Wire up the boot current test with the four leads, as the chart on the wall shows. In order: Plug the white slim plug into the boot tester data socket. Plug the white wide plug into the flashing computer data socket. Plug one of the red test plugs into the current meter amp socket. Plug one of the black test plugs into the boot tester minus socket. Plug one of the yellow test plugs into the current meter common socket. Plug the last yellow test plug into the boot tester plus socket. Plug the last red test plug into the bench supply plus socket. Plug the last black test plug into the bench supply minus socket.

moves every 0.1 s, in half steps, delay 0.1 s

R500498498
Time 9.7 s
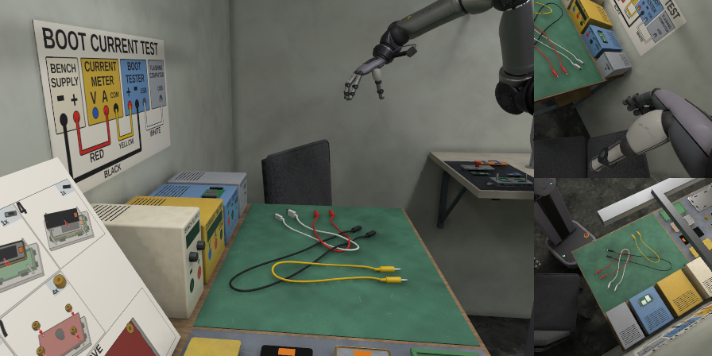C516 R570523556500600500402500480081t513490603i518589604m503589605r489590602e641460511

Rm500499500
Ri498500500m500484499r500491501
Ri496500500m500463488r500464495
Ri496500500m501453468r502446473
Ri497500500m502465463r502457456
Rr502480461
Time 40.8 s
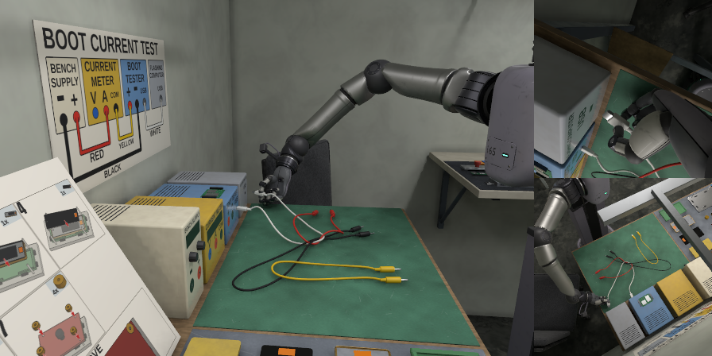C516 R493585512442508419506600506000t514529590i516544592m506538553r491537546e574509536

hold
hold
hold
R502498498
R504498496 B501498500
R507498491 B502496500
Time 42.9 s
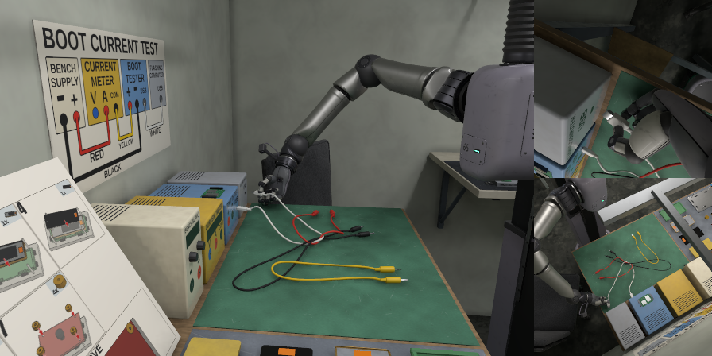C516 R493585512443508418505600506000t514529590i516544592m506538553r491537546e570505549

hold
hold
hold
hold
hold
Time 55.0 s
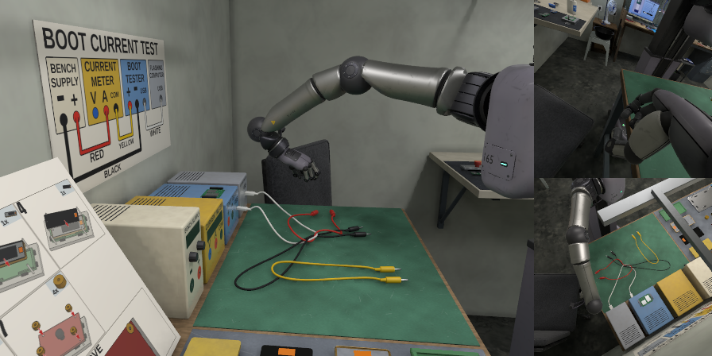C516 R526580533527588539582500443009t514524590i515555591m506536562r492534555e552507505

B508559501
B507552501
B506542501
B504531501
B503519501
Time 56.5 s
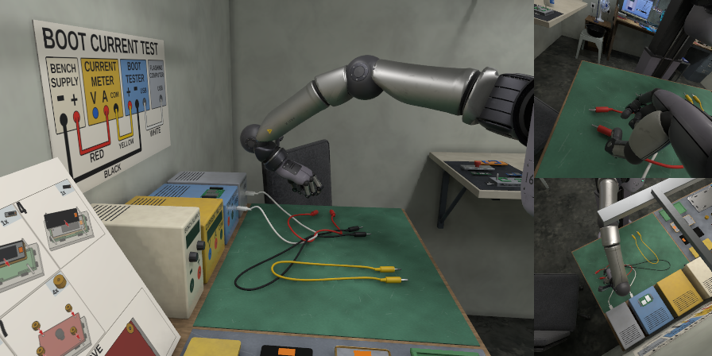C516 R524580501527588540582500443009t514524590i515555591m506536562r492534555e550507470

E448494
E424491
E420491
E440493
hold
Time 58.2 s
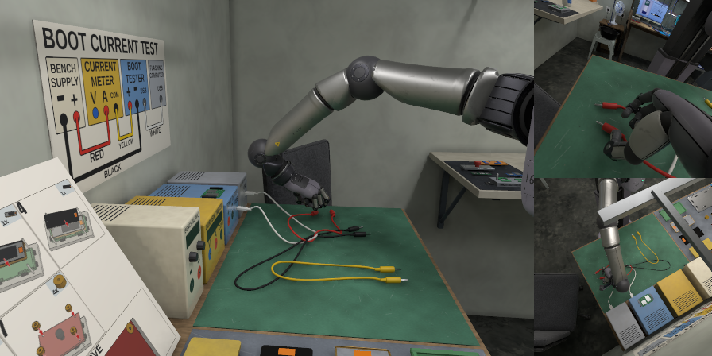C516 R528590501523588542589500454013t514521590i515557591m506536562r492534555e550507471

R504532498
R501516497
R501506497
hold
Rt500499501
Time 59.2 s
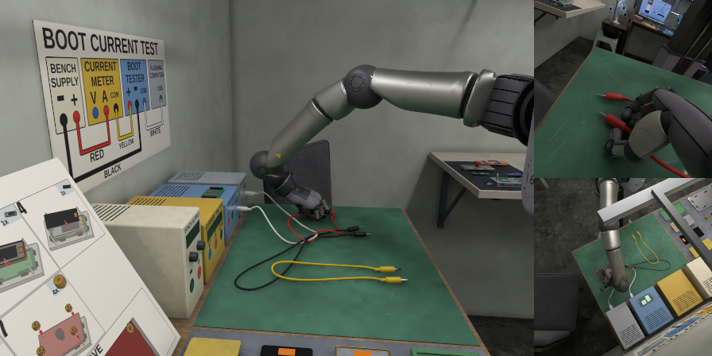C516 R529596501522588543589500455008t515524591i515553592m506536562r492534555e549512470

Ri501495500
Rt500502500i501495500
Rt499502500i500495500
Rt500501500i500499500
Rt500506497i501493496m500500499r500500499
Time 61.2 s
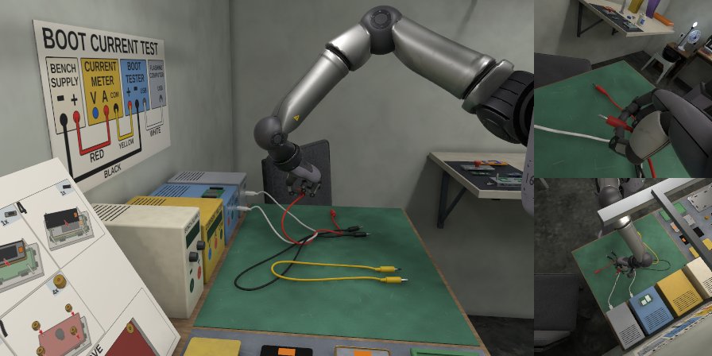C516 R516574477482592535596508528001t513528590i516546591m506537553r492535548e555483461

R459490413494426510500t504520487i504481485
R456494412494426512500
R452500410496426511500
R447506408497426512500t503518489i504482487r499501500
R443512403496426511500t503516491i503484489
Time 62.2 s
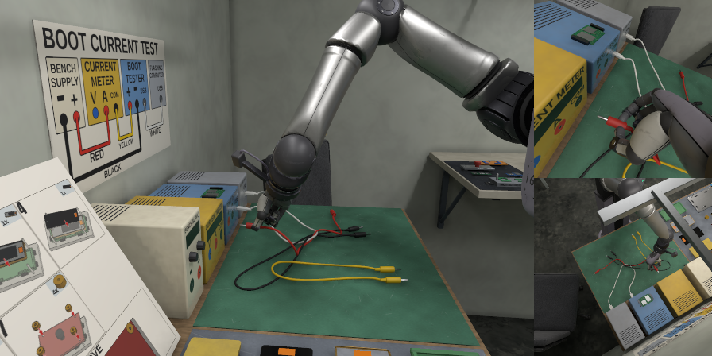C516 R491580437451587494522520595001t512529590i516546591m506538552r492537546e549481444

R466534481
R481520493
R493510499t504516491i503484488
Rt504511494i502488492r500500499
Rt505508496i502491494
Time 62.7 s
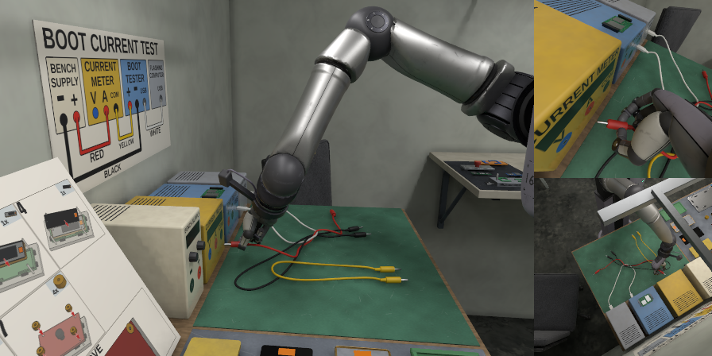C516 R484586433451587490515520597000t509529590i516545591m506538552r492537547e544488440

R502498499
hold
hold
R499498498503510505500
R496498500503520512500
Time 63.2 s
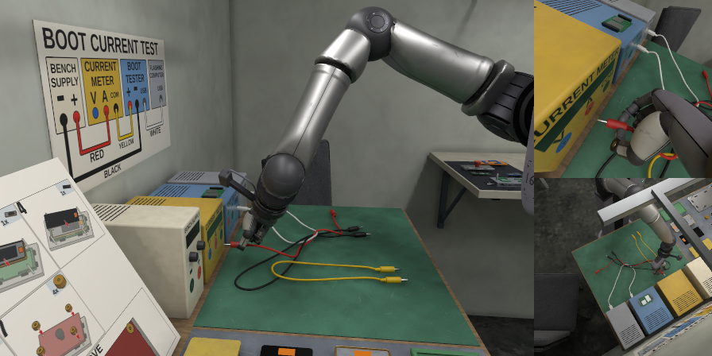C516 R484586433451586490516520597002t510527590i516545591m506538552r492537546e544488440

R493498499503528516500
R491496500503528516500
R491496500503520512500t502510496r500500501
R487498500
R485498501501504502500
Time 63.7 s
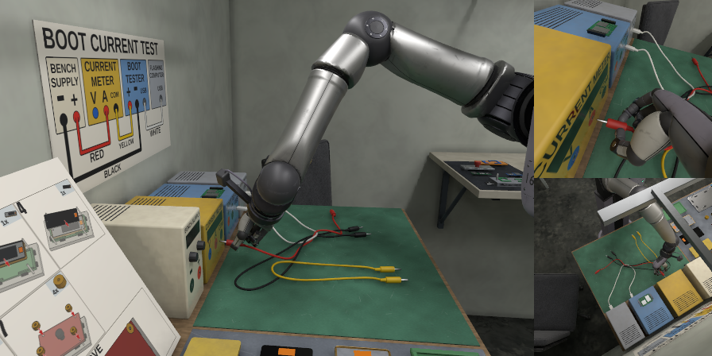C516 R482586434441581502531520593001t510528590i516545591m506538552r492537547e542491436

R485498501
R491498500
hold
Rt504511495i502488492
Rt505513494i503487491
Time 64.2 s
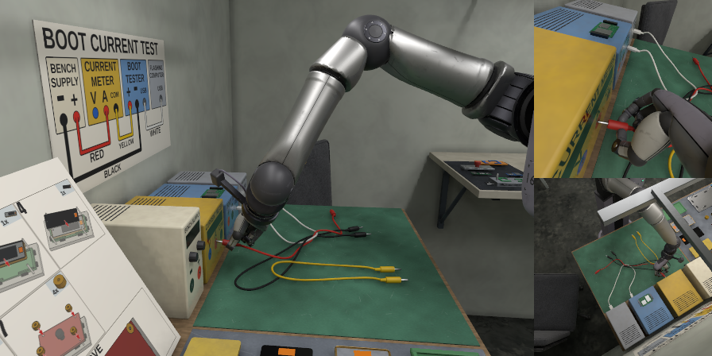C516 R480586434441581502531520593001t508528590i516545591m506538552r492537547e542492435

Rt505515492i503485489
R497498499t506517491i503484488
R502498499t507520489i504482485
R512498497t507516492i503485488
R521498497t506512495i502489492r500500499
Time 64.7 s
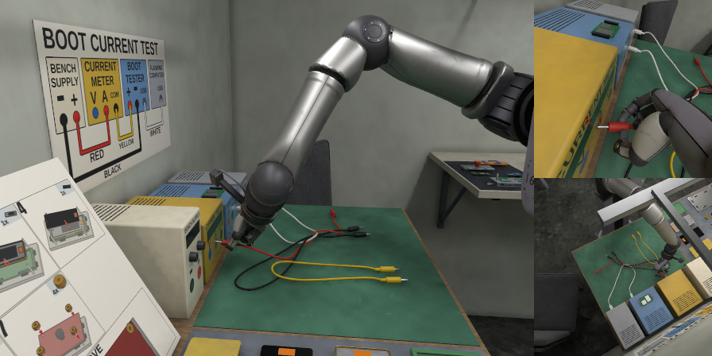C516 R480586434441581502531520593000t506529589i516543591m506538552r492537547e542492435

R524498495t506507498i501492495e506484495
R521498497
hold
R507498497t506509497i500493495
R504498498
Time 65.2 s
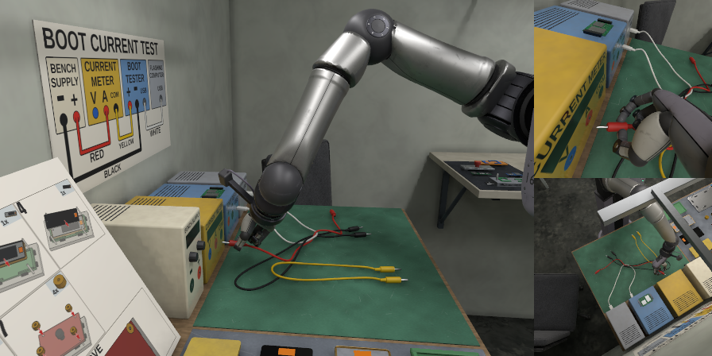C516 R483585434441581502531520593000t507528590i518543591m506538552r492537546e542490435

hold
hold
R500496500501506506500
R497494499502514513500
R496494500502520517500
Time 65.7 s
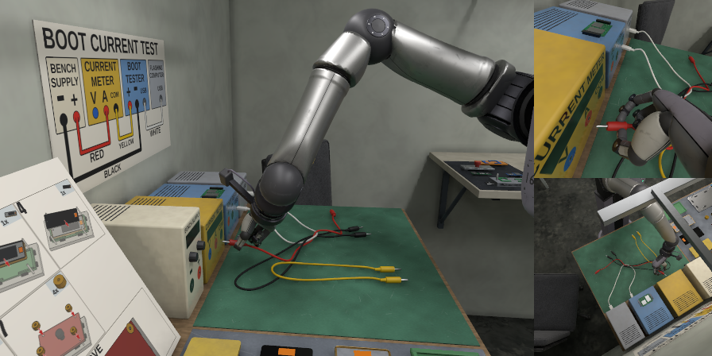C516 R483585434440580503533521592000t508529590i518544591m506538552r492537546e542489435

R494494501502520519500
R491494500502514513500
R489496501
R487498500
R487498502
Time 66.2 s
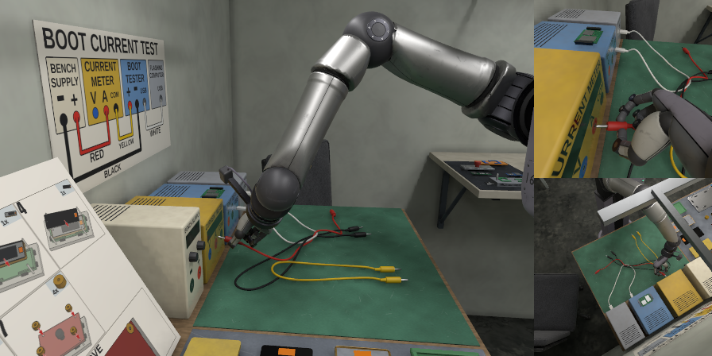C516 R481584434433574511541523588000t508529590i518544591m506538552r492537546e542491432

R489498501
hold
hold
hold
R494500496t507512494i500490493m500499501r500499501
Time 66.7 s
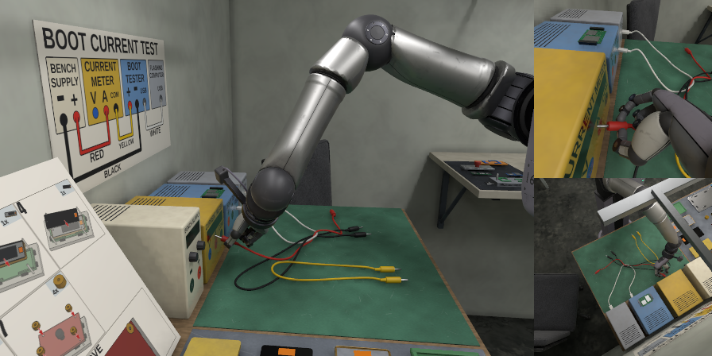C516 R479584435433574511541523588000t508529590i518544591m506538552r492537546e541492432

R488502497t507515492i500488491
R482502495t508517491i502485489
R479502497t509518490i504483486
R479500497t510519489i504481484
R481500498
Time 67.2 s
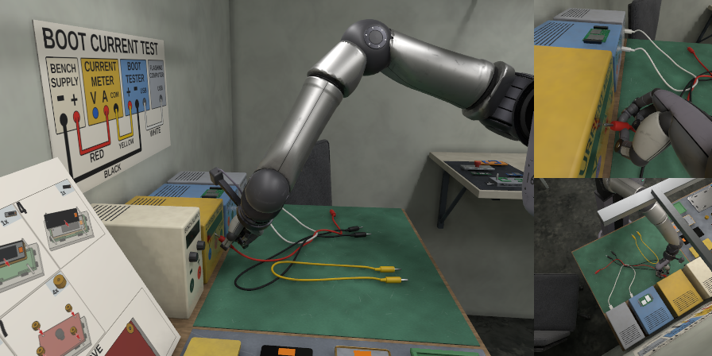C516 R476585434433574511541523588000t505531588i516544591m506537553r492536547e540495431

R484498499
hold
R502500499
R513500498t515521489i504483487
R513500500t515519492i502489493m500501499r500501499
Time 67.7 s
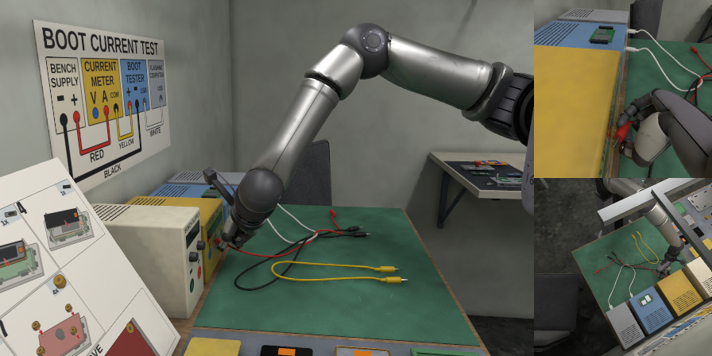C516 R475585434433574511540523588000t501532588i518532583m506537553r492536547e540495431

Rt515516494i500497501
Rt515513495i499503506
Rt515513494i499503505
Rt513502500i497513509m500499501r500499501
Rt513502500m500499505r500498504
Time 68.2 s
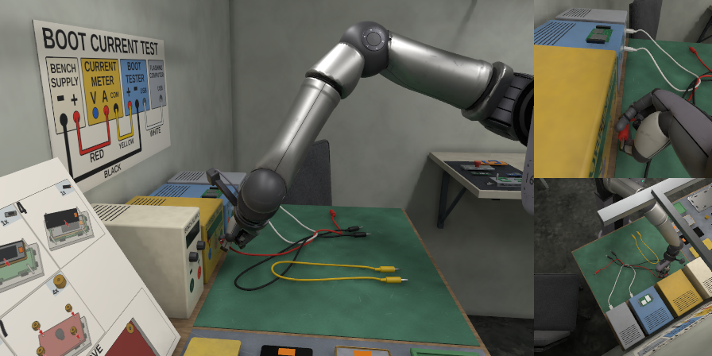C516 R476585435433574511541523588000t501534591i519529583m506538552r492537546e540495431

Rm500498507r500498506
R503498496t511515491i501495497m500499505
Ri502491494m500500501r500500501
Rt507515490i502491494m500501499r500501498
R504498498t506502499i499505503m500500502r500500499
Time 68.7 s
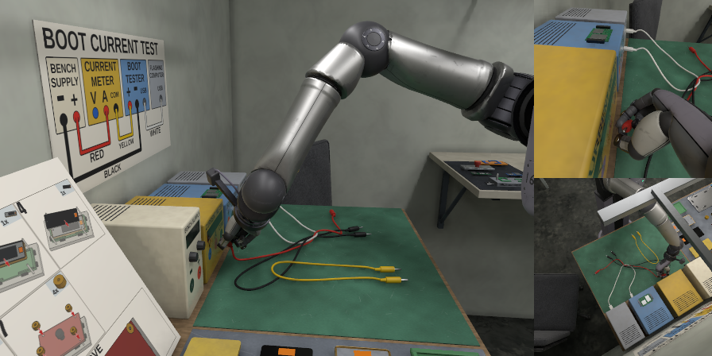C516 R476585434433574511541523588000t509535592i517537588m506537556r492535551e540495431

Rt506502499m500499504r500499502
Rm499499505r500499504
Rm499500505r500499504
Rt508518487i503488491m500500501r500501500
Ri503487491m500501498r500500498
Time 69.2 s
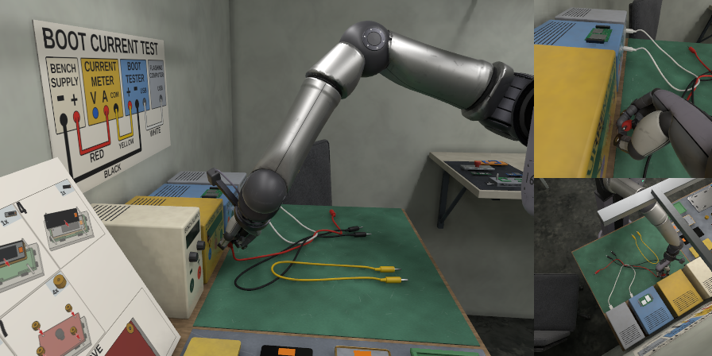C516 R476585434433574511541523588000t509534592i517539589m505536558r492534554e540495431

Rt508518487i503488491m500500498
R502496499t506500499i499508504m500500499
R503494501t504493501i497516507m500500502r500500501
R504492503t503488502i496521507m500501504r500500503
Rt504486501i497521506m500500504
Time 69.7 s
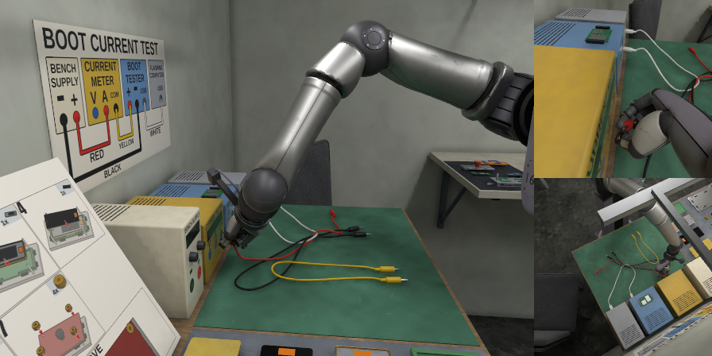C516 R476585435433574511541523588000t509534591i517540588m505537558r492534553e540494432

R506496499r500500502
R516498497t502494499m500500502r500500501
R522498496t502498499m500500503
R519498498
hold
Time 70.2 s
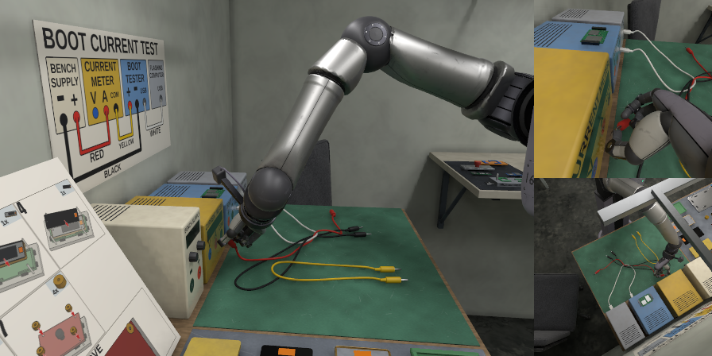C516 R479584435433574511540523588010t514523591i515555591m505537562r492534555e541493432

R504498498
hold
hold
Rt500505500i500496500
hold
Rt499500500i500495500
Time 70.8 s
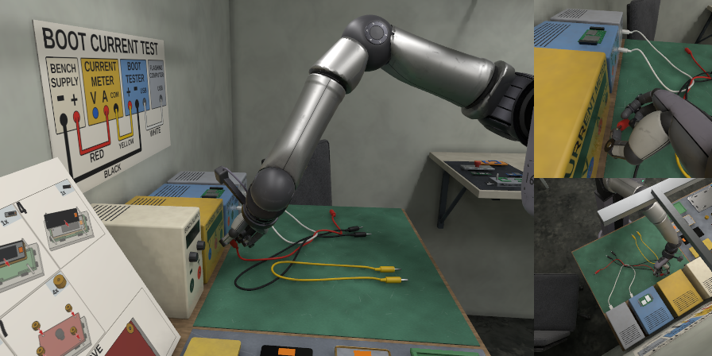C516 R479584435433574511541523588009t515524591i515555591m505537562r492534555e541492432

Rt500503498i500496498m500500499
Rt501509495i502492495m500500497r500500498
R501498497t502515493i502489493
Rt502513494m500500497r500500497
R501498497t501511495i501491496m500500497
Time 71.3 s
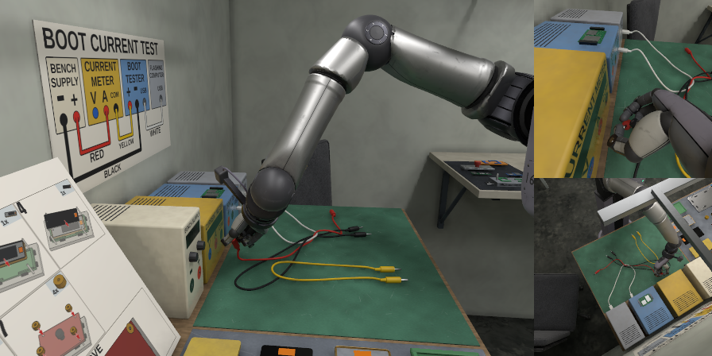C516 R479584435433574511541523588000t515531588i516547588m505537560r492534554e541492432

R498498496t501509496i501493498r500500498
R494498496t500507497m500500497r500500498
R489498496t500508496i498494498r500500498
R488498497t499497503i497503504m500500502r500500502
R506498499t500501503i498499503m500500507r500500505
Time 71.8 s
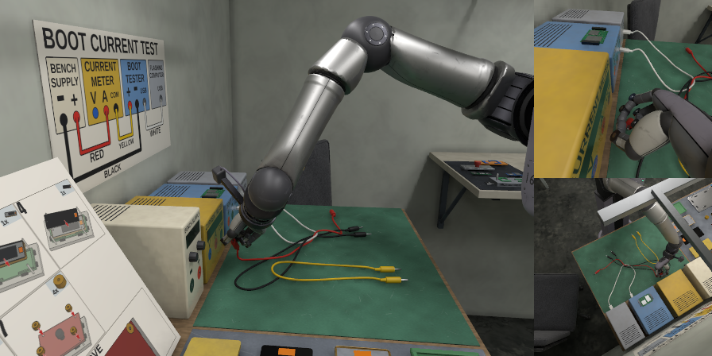C516 R478584434433574511541523588000t515535588i518543589m505537555r492534550e541493432

Rt500499501i498501502
Rt501507496i501493496m500500502r500500501
Rt502514491i503488491m500500497r500500497
Rt503516490i503487490m500500497r500500497
Rt503517489i503486490m500500497r500500498
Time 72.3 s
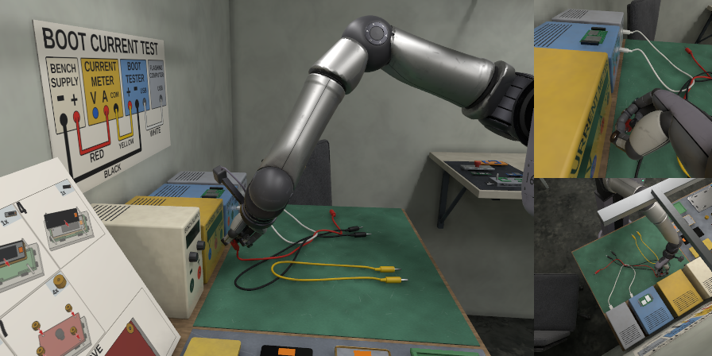C516 R479584434433574511541523588000t515535590i516543590m505537559r492534553e541493432

Rt504518487i504484488m500500497r500500498
Rt504519486i504483487r500500498
Ri504483486m500500497r500500498
Rt504520485r500500498
Rm500500498r500501498
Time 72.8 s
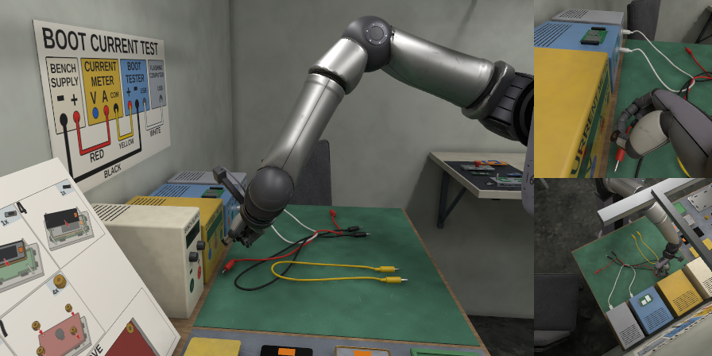C516 R479584434433574511541523588000t515535590i516543591m506537556r492534550e541493432

R502492499500498500500t504518486i504484487
R502480499502492499500t502508493i502493494m500500502r500500502
R504470498503480496500t500494500i499507500m500500504r500499505
R505468496507460492500t500486502i498515501m500500508
R506474495510442489500t499486503r500500505
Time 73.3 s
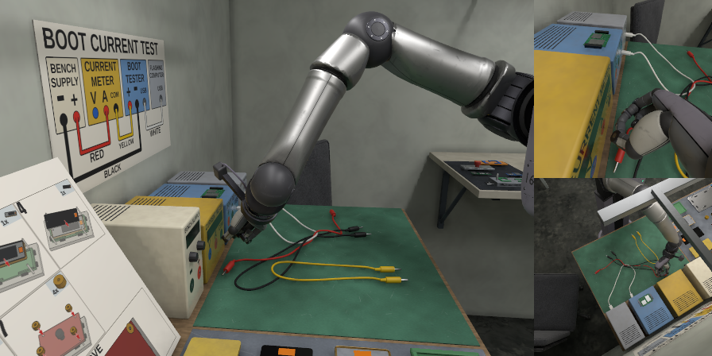C516 R479581434434575507534522592000t515534589i516546590m506537557r492534552e543488433

R508480494512432488500
R512488492512428488500t500496499
R514496491512428488500
R513504489512428488500
R511510490514428491500
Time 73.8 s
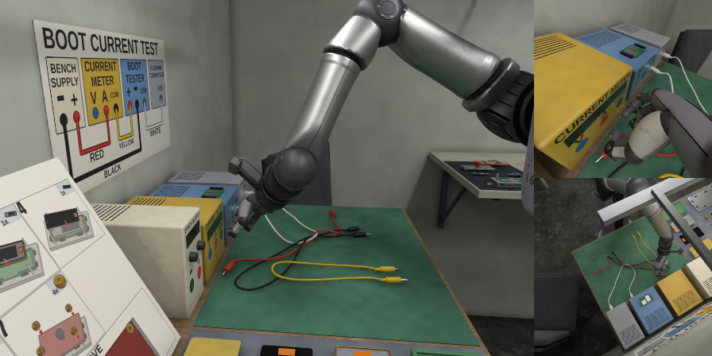C516 R481578432443580483489513599013t514521591i514558592m506537562r492534556e547482437

R509514491514428493500
R507518492516428497500
R507522492517434498500
R507530492515448499500
R507532492511464499500
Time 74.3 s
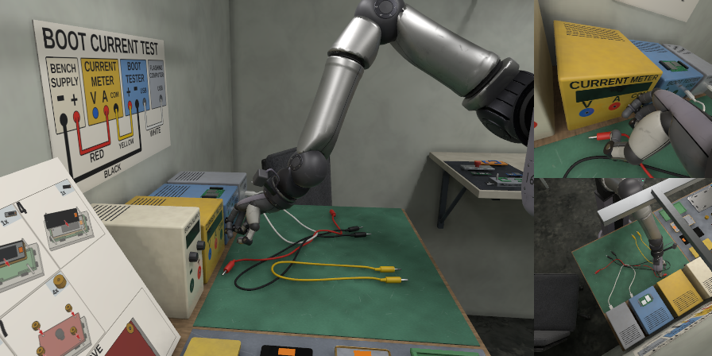C516 R483583430463587466436503577013t514521590i514558592m506537562r492534556e548482446

hold
R503508496503492501500
hold
hold
hold
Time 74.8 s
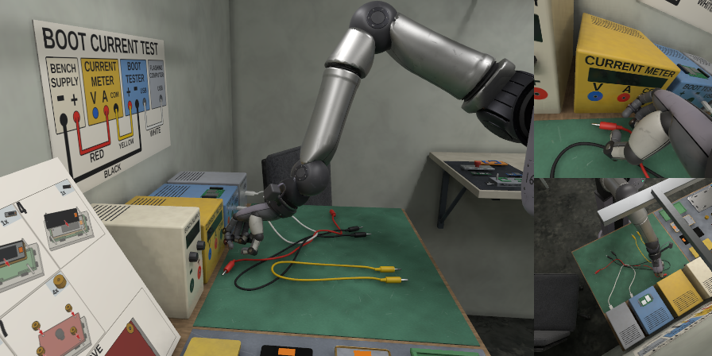C516 R484586429467588465427500568013t514521590i514558592m506537562r492534556e548485448

R486516498492502506500
R473534500486502513500
R474544501486502513500
R483540502
R491528500495500504500
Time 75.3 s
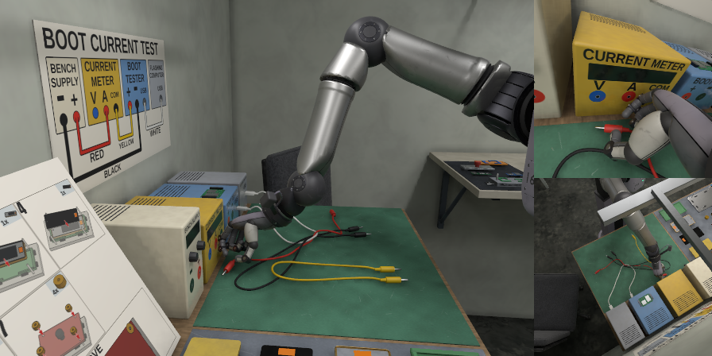C516 R480592429462583460428500569013t514521590i514557592m506537562r492534556e545494453

R491522500
R493514499
Ri500502500
hold
Ri500503500m499500501
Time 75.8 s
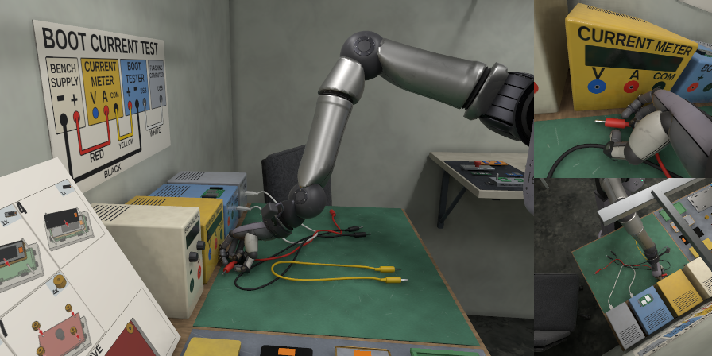C516 R480595429460582459428499570013t514521590i514556592m506537562r492534555e544497454

hold
Rt500504500i500497500
Rt500505500i500496500
Ri500495500
Ri501495500
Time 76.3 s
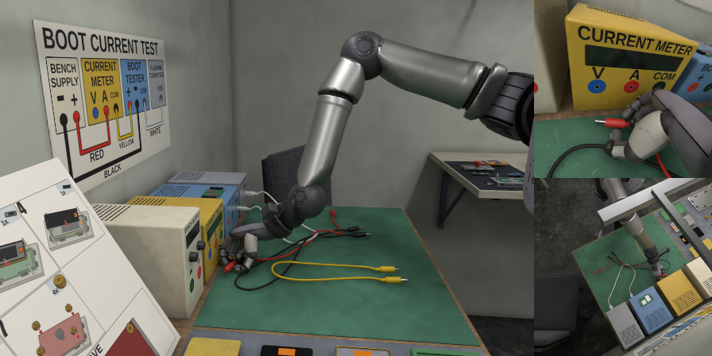C516 R480595429460582459428500569009t514523591i515554592m505536562r492534555e544497454

Rt500503500i501495500
Rt500503500i501495500
Rt500504500i500500499
Rt500500499i500499499
Rt501508496i501492496m501500499r500500499
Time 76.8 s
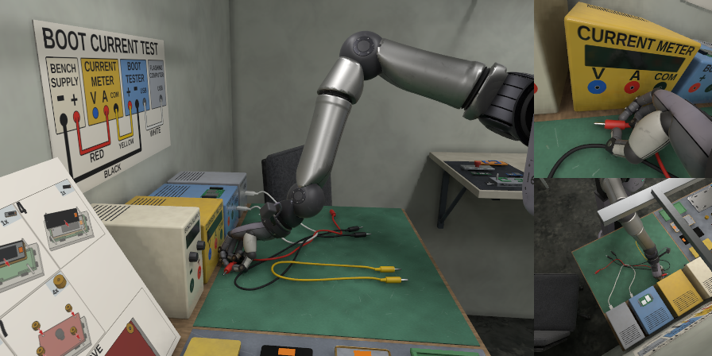C516 R480595429461582459428500569005t515525591i515550592m505536562r492534555e544497454

Rt502516491i503485491m501500497r500500498
Rt502521488i504481487r500500498
Rt503520488m500500497r500500498
Ri504483488m500500497r500500498
Rt502520488i504482488r500500498
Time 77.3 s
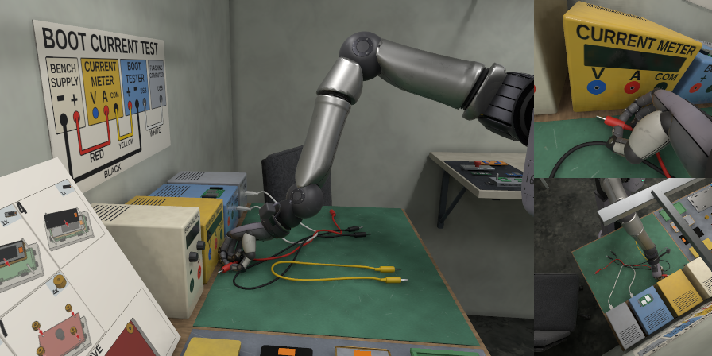C516 R479596429461582459428500569001t515527590i516546590m506536559r492534553e544497454

Rt502521487m500500497r500500498
Ri504481487r500500498
hold
Rt503521487i505480486m500501498r500500498
R500498496
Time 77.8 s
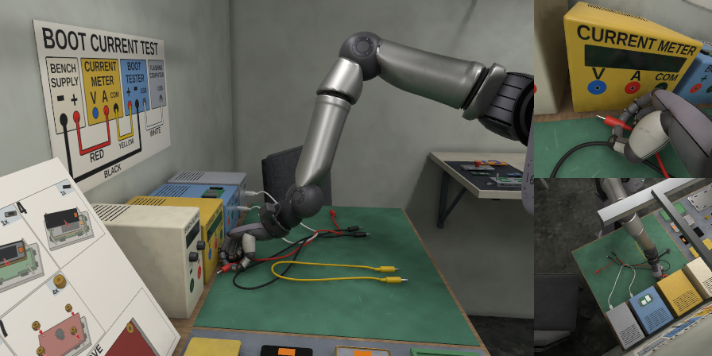C516 R479596429461582459428500569001t515528591i516546591m506537555r492534550e544497454

R509488496
R517476494500502500500t503522486i505480485m500501499r500501499
R529462495494516501500t502521487i504481486
R536456496487532500500t501517491i503485490m500500499r500501499
R540454496482548495500t500512494i502489493m500500499r500501498
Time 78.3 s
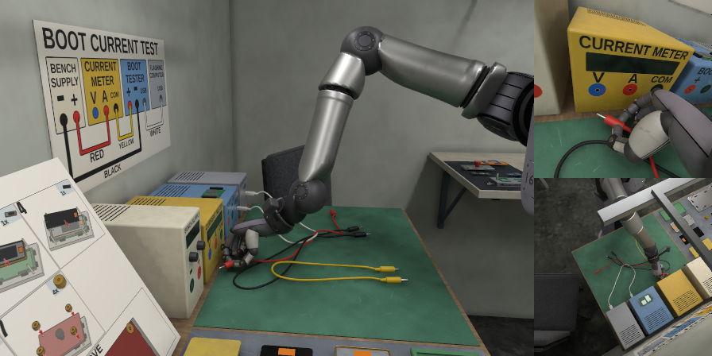C516 R482592429460582459429501571001t516528591i516546592m506538553r492535548e546494455

R539458497481558493500i502488493
R537460498483564493500t501515491i502486491r499501499
R532464502485566492500t502518490i502484490
R524472508489568492500t503520488i503483488
R511484515493568490500t503521487i504481486
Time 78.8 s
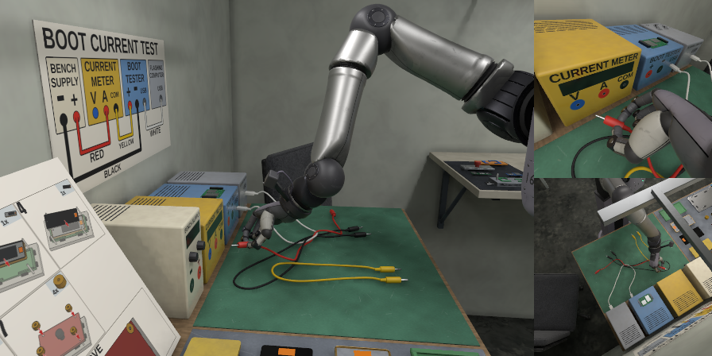C516 R490582429446579470471516594001t515528591i516546592m506538552r491536546e549484450

R491502513496566491500t503523485i504480484m500500501
R476518509496560491500t503521486i505481485
R469524506497540495500t502518489i504484488
R473522504498520496500t502520488i504482487
R483514502t503522486i505481485
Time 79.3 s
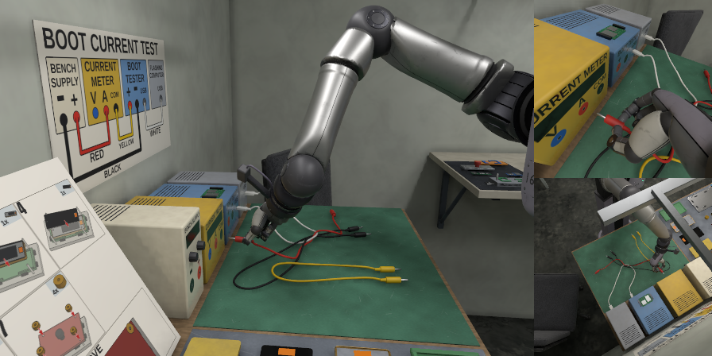C516 R487584433442581491513520597001t515528591i516546592m506538553r491536546e545488444

Rt502518489i504484488m500500499
Rt502513492i503488492
R499498498t501512494i502489494
hold
hold
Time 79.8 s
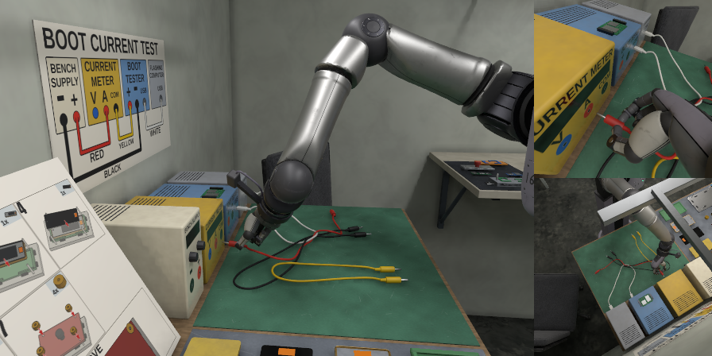C516 R484586433443582492515520597001t515528591i516546592m506538552r491536546e543490444

hold
R500498500498502492500
R497496499496506482500
R496496500494508474500
R494496501494508474500
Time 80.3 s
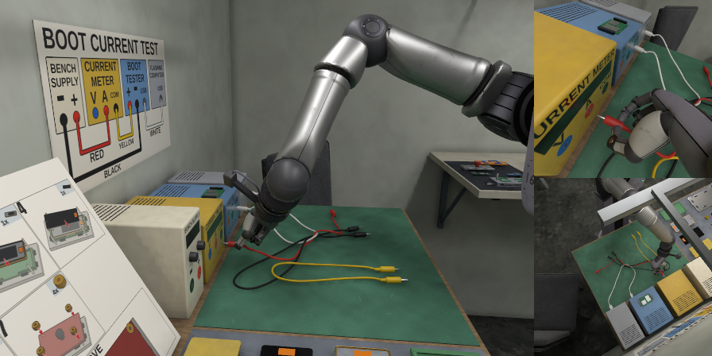C516 R484586433446584492518520596002t515528591i517546593m506538552r491536546e543491444

R494496501498504481500
R491498500
R488498499
R487498500
R491498500
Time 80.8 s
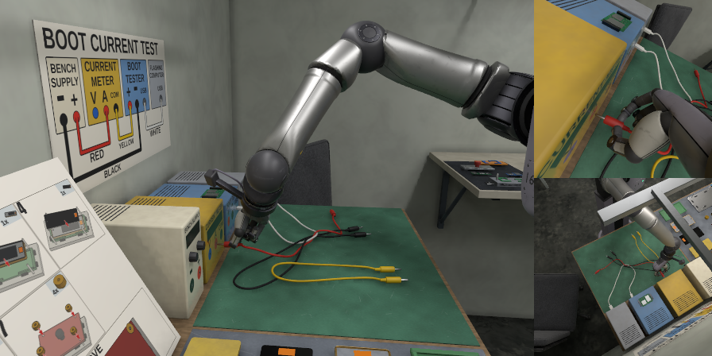C516 R482586434457590492523520595002t515528591i517546593m506538552r491536546e542494445

hold
R499498498
hold
Rt503512493i501489493m500500501
R499498498t503516491i502486490
R495498498t504518489i503484488
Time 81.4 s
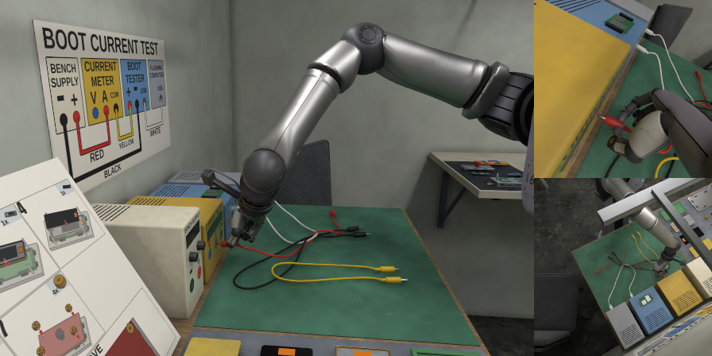C516 R481586434457590492523520595002t515528591i517546593m506538552r491536546e542494445

R488498499t504521487i503482486
R482498500t505522485i505481485
R478498500t505524484i506479483
R478498500i505479483
R478498500
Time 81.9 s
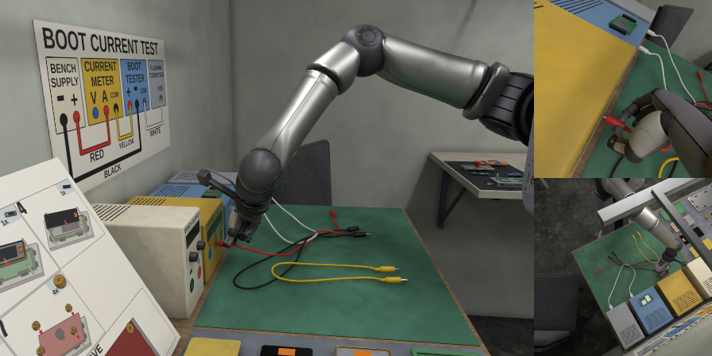C516 R479586434457590492523519595001t514528591i515546592m506538553r491536546e542495444

R478498500
hold
R491498500
R498498501
R500498500
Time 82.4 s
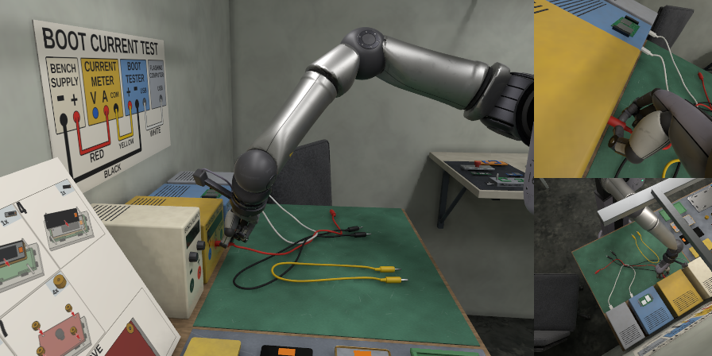C516 R478585434457590492523519595001t514529591i515546593m506538553r491536546e541496444

hold
hold
hold
R501498497
hold
hold
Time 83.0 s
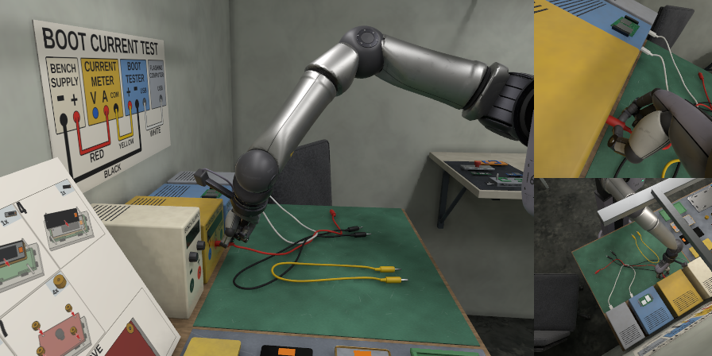C516 R478586434457590492523519595001t514529591i516546593m506538553r491536546e541495444

R499498498
R501498497
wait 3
Rt504518490i504484489
Rt501505497i501495497
Rt500499500i500501500
Rt500498500i500502500
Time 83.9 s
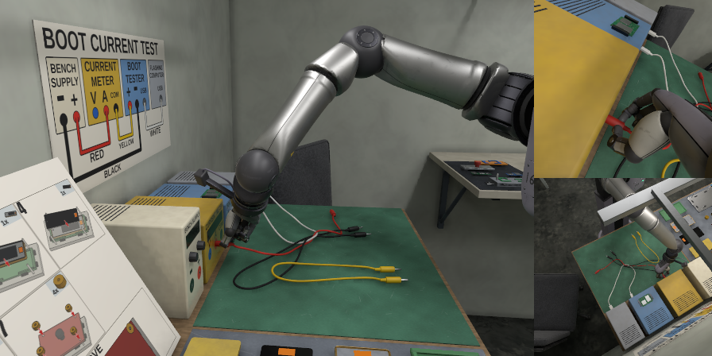C516 R478585434457590492523520595002t515528591i515546593m506538553r491536546e542495444

Rt500496500i500503500
Rt500496500i499504500
Rt500492500i499512499m500499504r500499504
Rt500496500i499510499m500500505
Rt500498499i500506499m500500505r501499504
